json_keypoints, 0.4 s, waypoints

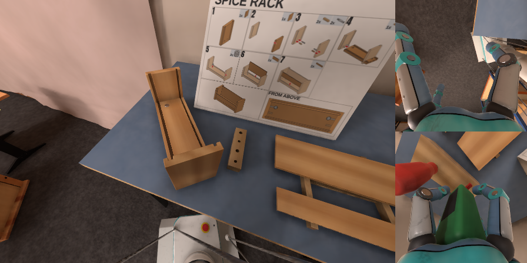R 186 -533 153, -3 1 -100, 90 -44 -3, 58, tips 0 -35 123, 36 0 123, 0 36 123, -36 0 123. L 299 337 206, 2 0 -100, 42 -91 1, 112, tips 0 63 123, 96 0 109, 0 -63 124, -95 0 109. Base. Head -5 52. Camera 151 -7 309, 61 -5 -79, -9 -100 0
{"right": {"points": [189.5, -534.9, 273.0, 151.0, -516.3, 154.3, 221.0, -550.4, 151.8], "thumb": [0.0, -35.4, 122.9], "index": [35.5, 0.0, 122.8], "middle": [0.0, 36.0, 123.2], "ring": [-35.7, 0.0, 122.6]}, "left": {"points": [296.1, 337.3, 326.3, 326.6, 276.7, 207.2, 271.2, 397.0, 205.4], "thumb": [0.0, 62.9, 123.1], "index": [96.0, 0.0, 108.7], "middle": [0.0, -62.9, 123.7], "ring": [-95.3, 0.0, 109.4]}, "base": [0.0, 0.0, 0.000], "head": [-0.089, 0.907]}

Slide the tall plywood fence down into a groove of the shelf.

{"right": {"points": [190.0, -534.6, 384.5, 151.6, -516.6, 265.7, 222.1, -549.8, 263.4], "thumb": [0.0, -35.6, 122.5], "index": [35.9, 0.0, 122.9], "middle": [0.0, 36.7, 122.6], "ring": [-36.0, 0.0, 122.7]}, "left": {"points": [296.0, 337.3, 326.3, 326.7, 276.6, 207.2, 271.1, 397.2, 205.4], "thumb": [0.0, 62.7, 123.1], "index": [95.7, 0.0, 109.1], "middle": [0.0, -63.5, 123.5], "ring": [-97.0, 0.0, 107.8]}, "base": [0.1, 0.0, 0.000], "head": [-0.091, 0.908]}
